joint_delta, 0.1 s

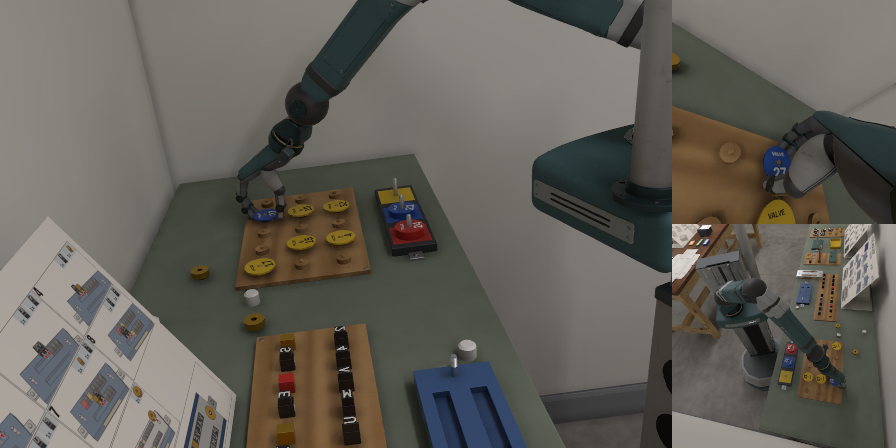R joints -44 54 82 8 0, 538 490 23, 0 0 -100, 71 70 0, 43, tips 15 17 125, 21 75 126, 3 75 125. Torso joints 683. Base. Camera -568 743 508, 85 -30 -42, -38 -92 -11

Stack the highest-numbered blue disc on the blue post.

R500500500500500485t501511499i500493499m500496499
